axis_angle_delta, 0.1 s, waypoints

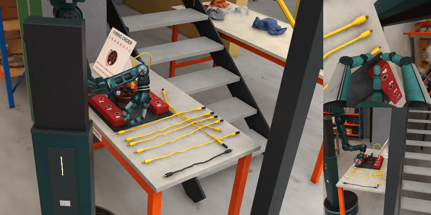R 138 -252 946, -20 47 -86, 38 85 37, 29, tips 0 -23 152, 20 11 152, -20 11 152. Base. Camera -1489 -390 1952, 87 -1 -50, 2 -100 6

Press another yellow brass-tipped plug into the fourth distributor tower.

position: -0.5 0.9 -2.0; rotation: 0.24 0.38 0.89 0.2; gripper: 2.9; thumb: 0.0 0.0 0.0; index: 0.0 0.0 0.0; middle: 0.0 0.0 0.0
base: 0.0 0.0 0.0
